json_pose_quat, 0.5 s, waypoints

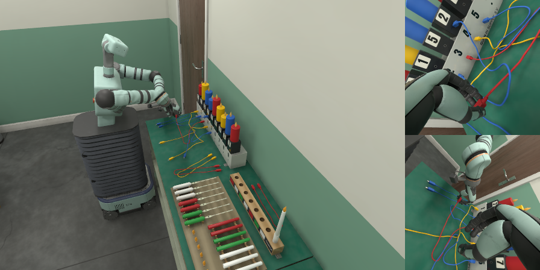R 377 -332 239, 18 -8 -98, 42 91 0, 21, tips 13 22 104, 20 56 106, 6 57 105. L 463 -111 77, 9 18 -98, -96 29 -3, 9, tips 12 -26 105, 20 -47 106, 5 -48 105. Base. Camera 135 -1644 1076, 26 76 -60, 95 -32 0
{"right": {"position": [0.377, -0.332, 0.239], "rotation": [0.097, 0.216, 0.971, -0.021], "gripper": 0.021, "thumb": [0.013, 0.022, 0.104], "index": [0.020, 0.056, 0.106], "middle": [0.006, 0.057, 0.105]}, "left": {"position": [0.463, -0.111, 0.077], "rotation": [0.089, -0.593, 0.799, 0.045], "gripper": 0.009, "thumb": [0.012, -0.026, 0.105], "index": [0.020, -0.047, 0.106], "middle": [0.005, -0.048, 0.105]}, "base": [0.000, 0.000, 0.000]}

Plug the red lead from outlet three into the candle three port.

{"right": {"position": [0.376, -0.333, 0.239], "thumb": [0.013, 0.023, 0.104]}, "left": {"position": [0.487, -0.096, 0.100], "rotation": [0.087, -0.444, 0.891, 0.044], "gripper": 0.000, "thumb": [0.013, -0.030, 0.104], "index": [0.019, -0.045, 0.105], "middle": [0.005, -0.047, 0.105]}}
